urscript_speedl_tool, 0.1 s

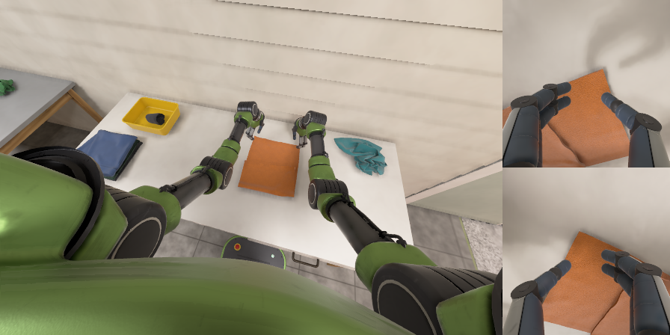R 261 769 585, 4 100 -4, 32 -5 -95, 44, tips 0 -31 146, 12 30 146, -12 30 147. L 23 769 640, -4 100 -2, 70 4 71, 44, tips 0 31 146, 12 -30 147, -12 -30 146. Base. Camera 1645, 0 88 48, 100 0 0

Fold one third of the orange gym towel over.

speedl(in_tool([0.001, -0.002, -0.006, 0.00, 0.00, 0.00]), a=5) # right
rq_move(166) # right
set_thumb([0.000, 0.000, 0.000]) # right
set_index([0.000, 0.000, 0.000]) # right
set_middle([0.000, 0.000, 0.000]) # right
speedl(in_tool([0.000, 0.000, 0.000, 0.00, 0.00, 0.00]), a=5) # left
rq_move(164) # left
set_thumb([0.000, 0.000, 0.000]) # left
set_index([0.000, 0.000, 0.000]) # left
set_middle([0.000, 0.000, 0.000]) # left
set_base([0.000, 0.000, 0.00])
